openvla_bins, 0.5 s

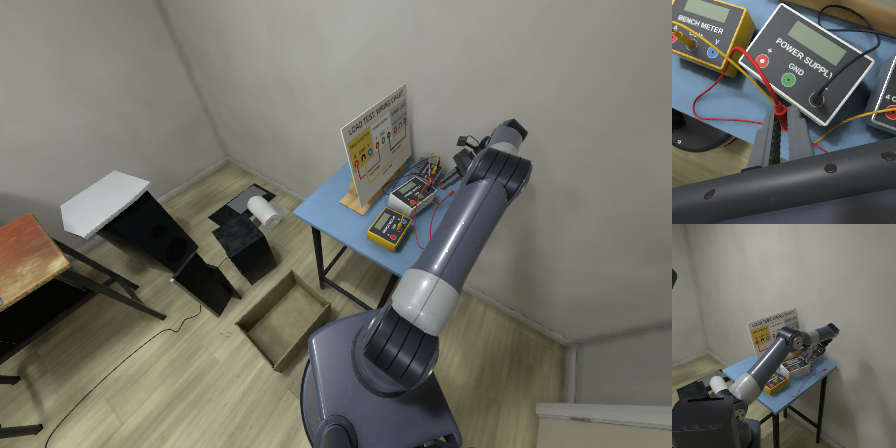R 387 -143 805, -53 53 67, -3 -80 60, 11. Base. Camera 687, 0 -61 -79

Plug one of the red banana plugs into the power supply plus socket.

92 135 118 134 110 199 0 128 128 128
